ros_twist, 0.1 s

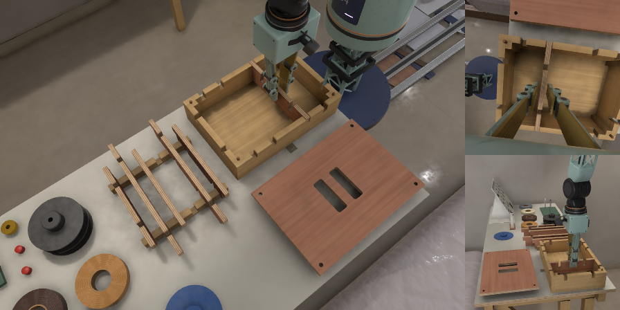R 582 175 900, 0 0 -100, 100 0 0, 25. Camera 997 595 1659, -24 -39 -89, -81 59 -4

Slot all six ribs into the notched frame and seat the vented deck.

twist: {linear: {x: -0.001, y: -0.001, z: 0.081}, angular: {x: 0.00, y: 0.00, z: 0.00}}
gripper: {position: 0.025}
